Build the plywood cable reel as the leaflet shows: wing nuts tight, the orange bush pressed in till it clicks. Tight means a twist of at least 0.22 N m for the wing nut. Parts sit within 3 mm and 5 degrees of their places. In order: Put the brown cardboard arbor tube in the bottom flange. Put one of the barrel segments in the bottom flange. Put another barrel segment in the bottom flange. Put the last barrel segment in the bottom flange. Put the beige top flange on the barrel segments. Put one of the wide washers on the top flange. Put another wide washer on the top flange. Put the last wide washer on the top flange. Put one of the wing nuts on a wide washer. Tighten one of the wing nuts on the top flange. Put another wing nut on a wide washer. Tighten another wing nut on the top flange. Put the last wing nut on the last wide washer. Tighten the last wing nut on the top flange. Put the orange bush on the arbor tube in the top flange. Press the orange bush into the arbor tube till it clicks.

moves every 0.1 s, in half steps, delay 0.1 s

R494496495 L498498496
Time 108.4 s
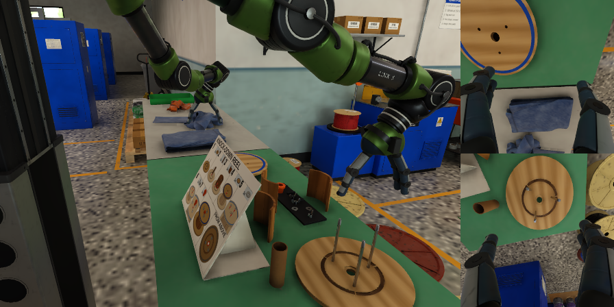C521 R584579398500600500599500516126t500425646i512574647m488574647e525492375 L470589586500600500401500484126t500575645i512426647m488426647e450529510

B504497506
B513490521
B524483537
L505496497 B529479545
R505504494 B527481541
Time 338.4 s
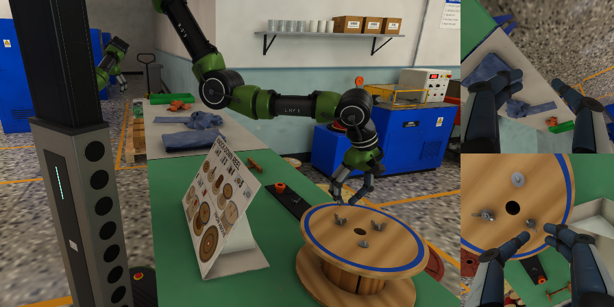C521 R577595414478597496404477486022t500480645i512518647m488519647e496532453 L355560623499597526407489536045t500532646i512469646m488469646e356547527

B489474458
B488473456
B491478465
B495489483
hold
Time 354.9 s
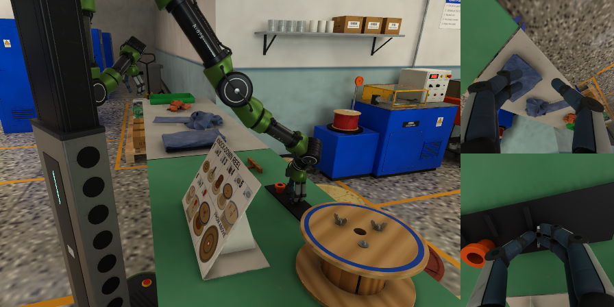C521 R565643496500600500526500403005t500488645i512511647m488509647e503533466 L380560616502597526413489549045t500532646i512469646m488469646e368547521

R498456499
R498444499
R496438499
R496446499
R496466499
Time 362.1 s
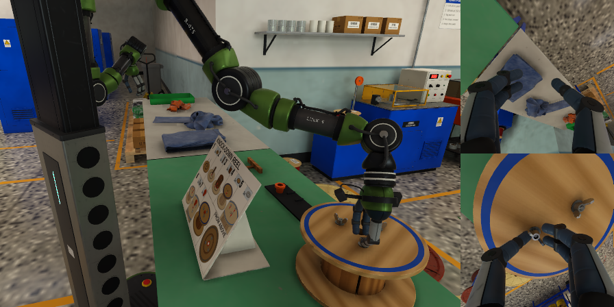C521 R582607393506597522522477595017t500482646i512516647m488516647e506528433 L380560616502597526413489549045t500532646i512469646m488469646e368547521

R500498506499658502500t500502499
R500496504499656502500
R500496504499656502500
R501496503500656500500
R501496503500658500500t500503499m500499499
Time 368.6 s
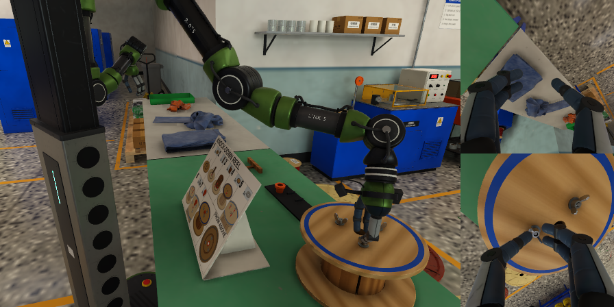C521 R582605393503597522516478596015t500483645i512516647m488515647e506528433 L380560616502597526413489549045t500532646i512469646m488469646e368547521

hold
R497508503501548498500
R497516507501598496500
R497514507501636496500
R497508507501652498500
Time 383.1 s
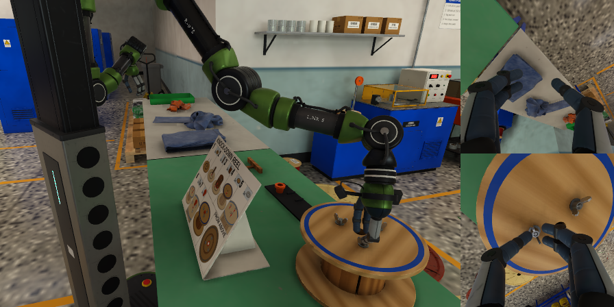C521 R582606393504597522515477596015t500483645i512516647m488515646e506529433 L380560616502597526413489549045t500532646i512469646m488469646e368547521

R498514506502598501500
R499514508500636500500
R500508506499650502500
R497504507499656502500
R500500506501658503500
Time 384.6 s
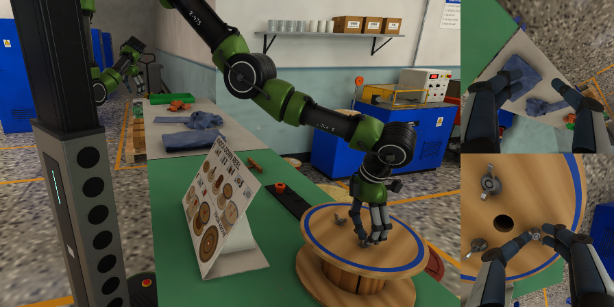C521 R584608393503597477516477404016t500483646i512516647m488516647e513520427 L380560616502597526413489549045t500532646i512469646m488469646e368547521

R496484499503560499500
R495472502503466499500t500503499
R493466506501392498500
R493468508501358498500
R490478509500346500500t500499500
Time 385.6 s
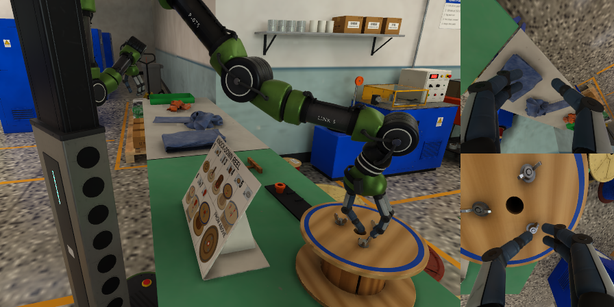C521 R584602394520597487580476444015t500484645i512516647m488516647e512522429 L380560616502597526413489549045t500532646i512469646m488469646e368547521

R488498498499342502500
R488498498499342502500
R489498496499342502500
R491500495497342501500
R492510493497342501500
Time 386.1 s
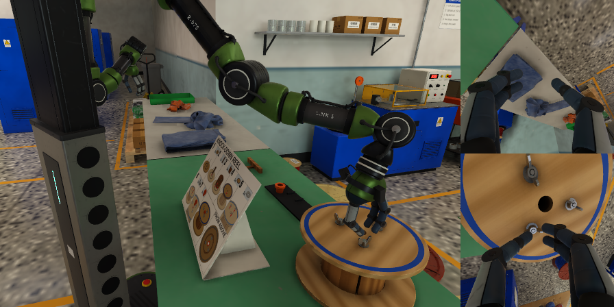C521 R583602394521597512586476546015t500484645i512516647m488516647e510525431 L380560616502597526413489549045t500532646i512469646m488469646e368547521

R494522493497358501500
R495528496497440501500
R495530502498534499500t500498501
R498522506498608499500
R496512509500642500500
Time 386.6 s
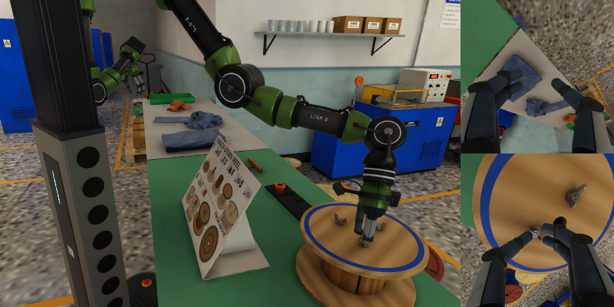C521 R582606393509597521538477589015t500483645i512516647m488516647e508527432 L380560616502597526413489549045t500532646i512469646m488469646e368547521

R497502507500654500500
R497498507499656502500
R500498504501656503500
R501498503501658503500
R504498501501658503500t500502499
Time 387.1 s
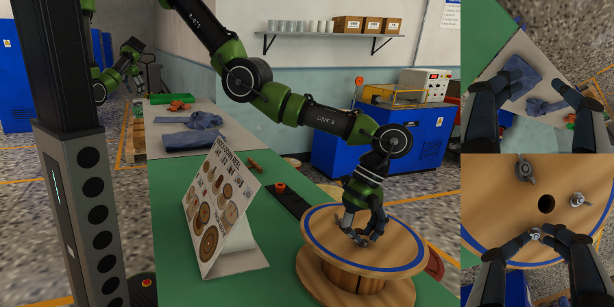C521 R583608394523597503596476513016t500482646i512516647m488516647e513522430 L380560616502597526413489549045t500532646i512469646m488469646e368547521

R502498501501658503500
R503496499502658501500
R503498497502658501500
R501498496503658499500
R502496494503658499500
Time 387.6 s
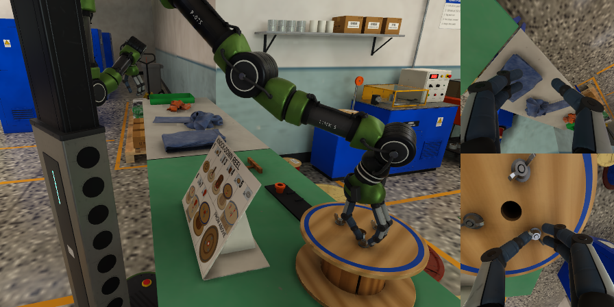C521 R584608394513597481555477420016t500483646i512516647m488516647e514519427 L380560616502597526413489549045t500532646i512469646m488469646e368547521

R500496494503658499500
R498496493503650499500t500502500
R497498497503610499500
Rt500503499
hold
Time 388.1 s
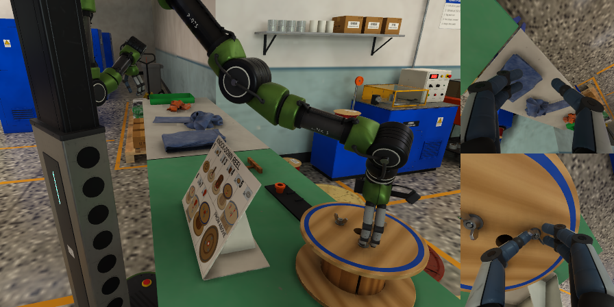C521 R584608393490597479459477412017t500482646i512516647m488516647e510523427 L380560616502597526413489549045t500532646i512469646m488469646e368547521

Rt500503499m500498499
hold
hold
R496498499500514500500
R496500499498530499500
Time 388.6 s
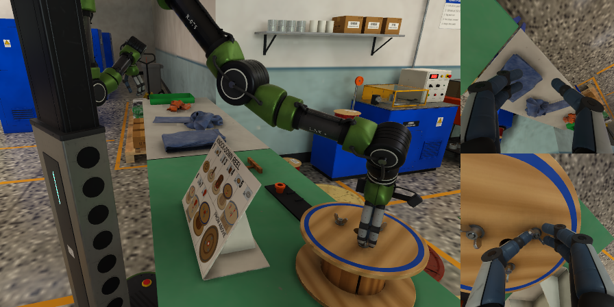C521 R584608393489598481450478416015t500483645i512516647m488516647e509524428 L380560616502597526413489549045t500532646i512469646m488469646e368547521

R497500497498540499500m500497499
R497500497500544500500
R497498497500544500500
R497498497500544500500
R497498497500544500500
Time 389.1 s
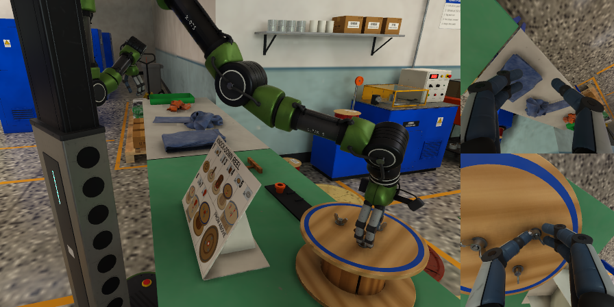C521 R584608392484597484431477431015t500483645i512516647m488516647e508525428 L380560616502597526413489549045t500532646i512469646m488469646e368547521

R496500499501546498500
R496498499499546497500
R496498499498542499500
R496498499500530500500m500496499
R496498499500518500500
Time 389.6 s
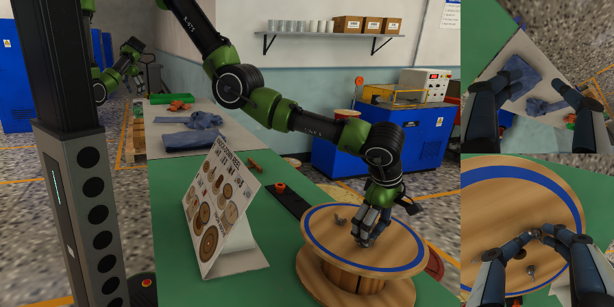C521 R584608392480597490413478455016t500483646i512516647m488517647e506527429 L380560616502597526413489549045t500532646i512469646m488469646e368547521

hold
Rm500495499
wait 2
Rm500495499
Rt500503499
Rm500495499
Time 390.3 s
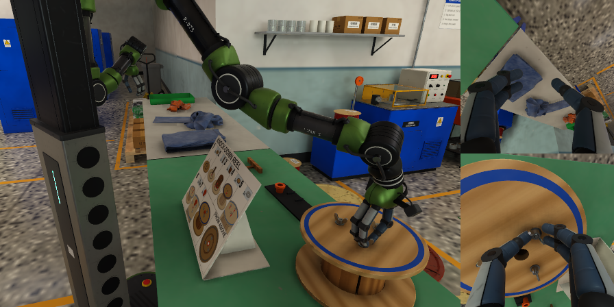C521 R584608392479597491410478462016t500483646i512516647m488516647e506527430 L380560616502597526413489549045t500532646i512469646m488469646e368547521

R496500500
Rm500494498
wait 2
Rt500501500i500495500m500497499
Rm500499500
Ri500495500
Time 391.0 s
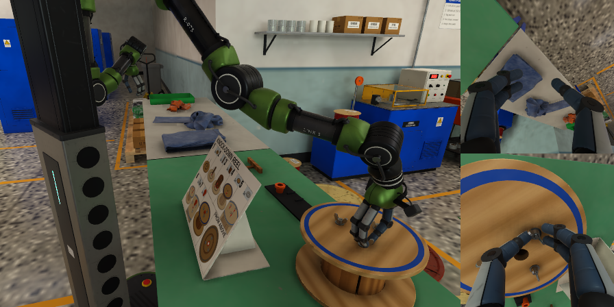C521 R584608392479597491410478462015t500483646i512514647m488516647e506527430 L380560616502597526413489549045t500532646i512469646m488469646e368547521

Rt500501500i500495500
Ri500495500
Ri500495500
Rt500502499i500499499m500497499
Rt500508497i500496498m500493498
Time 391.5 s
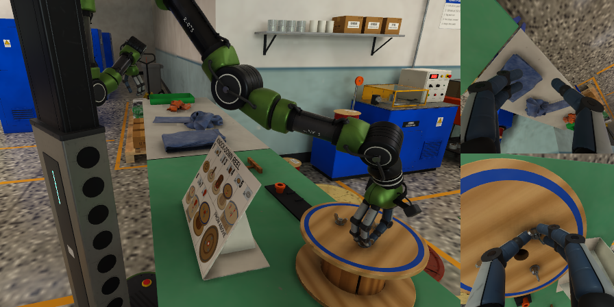C521 R584608392479597491410478462012t500482646i512507647m488517647e506527430 L380560616502597526413489549045t500532646i512469646m488469646e368547521

Rt500514495i500493496m500488496
Rt500517493i500490495m500485494
R496498499500506500500
R496496499500514500500i500495498m500485494
R495496496500524500500
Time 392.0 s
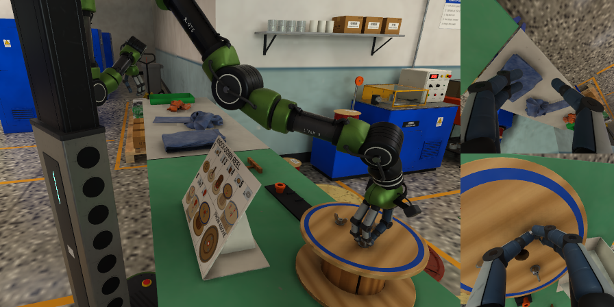C521 R584609392479597492410477463004t500487644i512500643m488515647e506527430 L380560616502597526413489549045t500532646i512469646m488469646e368547521

R495496496498528499500
R495496496498532499500
R495496496498532499500
R496496499500532500500
R496496499500532500500
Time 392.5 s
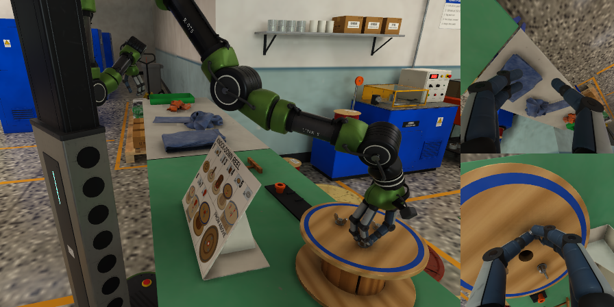C521 R583609392478597496404477481003t500487644i512500643m488515647e505528430 L380560616502597526413489549045t500532646i512469646m488469646e368547521

R496496499500528500500
hold
hold
hold
hold
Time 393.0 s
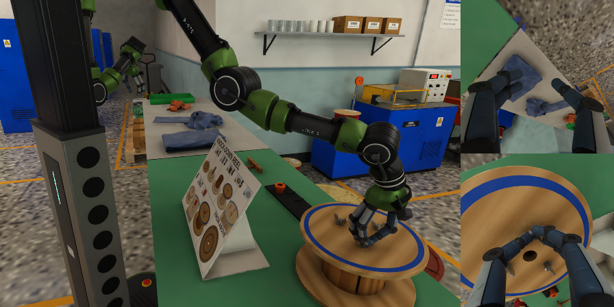C521 R583609392477597499403477494004t500487644i512500643m488515647e505528431 L380560616502597526413489549045t500532646i512469646m488469646e368547521

hold
Rt500506498i500498499m500492497
Rt500499500i500499500m500499500
Rt500499500i500502500m500501500
Rt500498500i500503500m500503500
Rt500497500i500505500m500504500
Rt500493500i500513502m500507500
Rt500492500i500516502m500505499
Ri500515502m500501499
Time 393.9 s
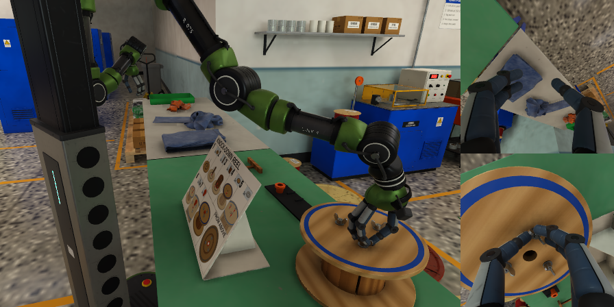C521 R583608392477597499403477495014t500482645i512505643m488520647e505528431 L380560616502597526413489549045t500532646i512469646m488469646e368547521

Rt500499501i500510502
hold
R498486499499492497500
R498468499499478497500t500501500
R495446518501464498500i500501500
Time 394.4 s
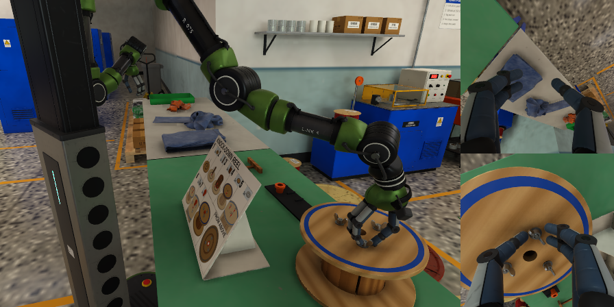C521 R583608392477597498403477494026t500477646i512520646m488521646e505528431 L380560616502597526413489549045t500532646i512469646m488469646e368547521

R486430554505456498500
R475436598508450497500
R465462636510446495500
R459492662512442496500
R457514674513440494500
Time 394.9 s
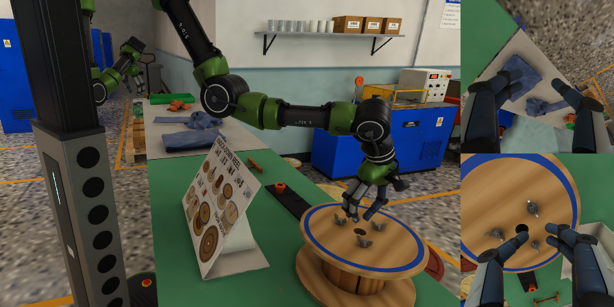C521 R581597404481598495408481466026t500478646i512521646m488521646e497535437 L380560616502597526413489549045t500532646i512469646m488469646e368547521

R457526678513440494500
R457532678513440494500
R455536678513440494500
R455536678513440494500
R455536678511440494500
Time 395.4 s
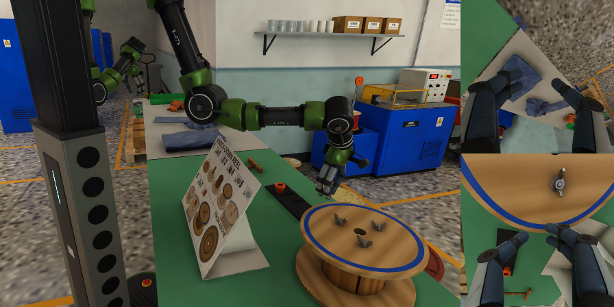C521 R573602440487599496430488430026t500478646i512521646m488521646e484542450 L380560616502597526413489549045t500532646i512469646m488469646e368547521

R455536678509440493500
R455536678509440493500
R456536676509440493500
R458538677508440495500
R458538677507442494500
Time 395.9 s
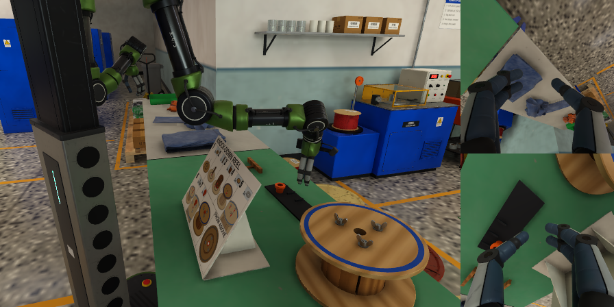C521 R565609475493600497465495407026t500478646i512521646m488521646e477545458 L380560616502597526413489549045t500532646i512469646m488469646e368547521

R459544675505442491500
R459552673505442491500
R464562649505450493500
R472572611504462495500
R482566568503476497500
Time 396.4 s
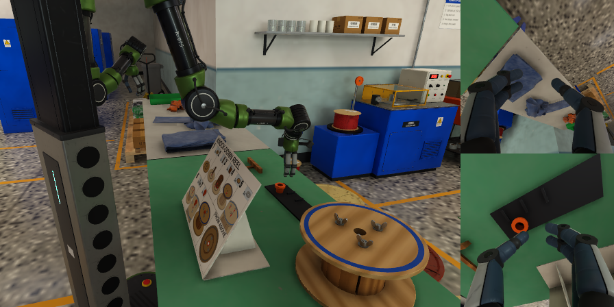C521 R558619510499600498504498400026t500478646i512521646m488521646e479543466 L380560616502597526413489549045t500532646i512469646m488469646e368547521

R489548534
R495526513
hold
hold
hold
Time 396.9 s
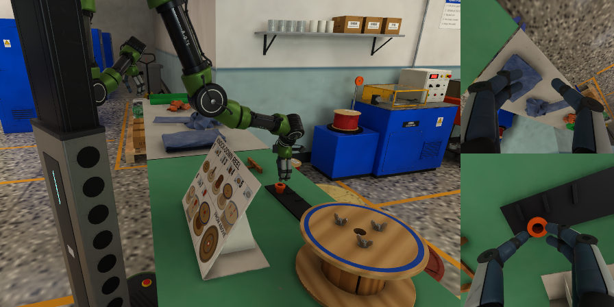C521 R555628519500600499515499401026t500478646i512521646m488521646e484542470 L380560616502597526413489549045t500532646i512469646m488469646e368547521

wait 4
R501498498
hold
hold
hold
Rt500496500i500505500m500504500
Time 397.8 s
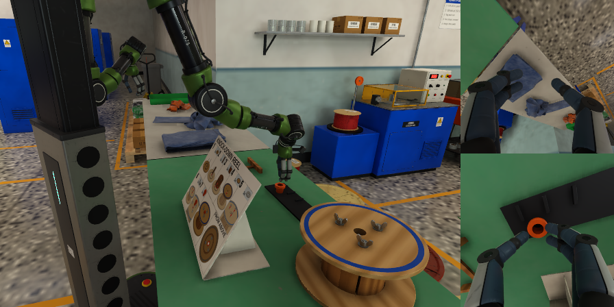C521 R556629519500600500515500401026t500478646i512521646m488521646e484542470 L380560616502597526413489549045t500532646i512469646m488469646e368547521

Rt500487500i500513500m500513500
Rt500485500i500515500m500515500
Ri500512500
hold
hold
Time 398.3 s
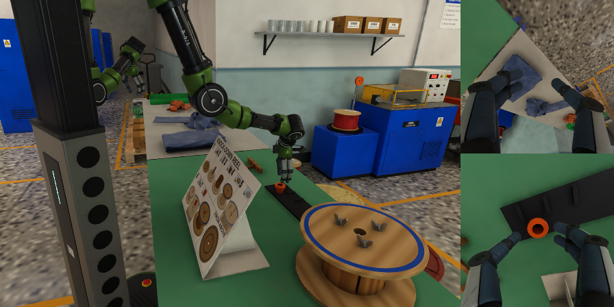C521 R556629519500600500515500401055t500464646i512535646m488535646e484542470 L380560616502597525413489549045t500532646i512469646m488469646e368547521

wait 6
R498502499
R494518498500498500500
R490536498
R490550498
R492550499502498501500
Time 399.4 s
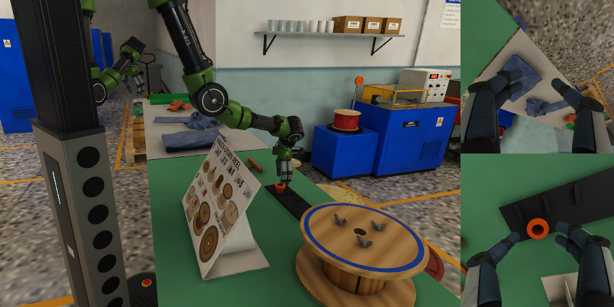C521 R555631519500600500515499401057t500462646i512537646m488536646e485541470 L380560616502597526413489549045t500532646i512469646m488469646e368547521

R496536499
hold
hold
hold
hold
